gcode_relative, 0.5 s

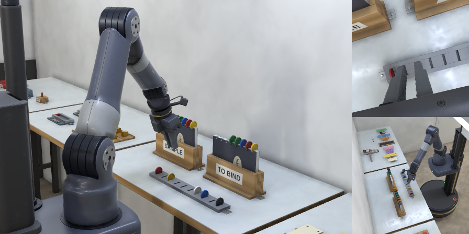R 506 228 960, 34 0 -94, 1 -100 0, 16. Base. Camera -542 -1137 1569, 59 76 -28, 79 -61 1

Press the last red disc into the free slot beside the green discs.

G91 G1 X-23.8 Y58.3 Z-62.7 A-0.2 B0.4 C-0.1 S15.9
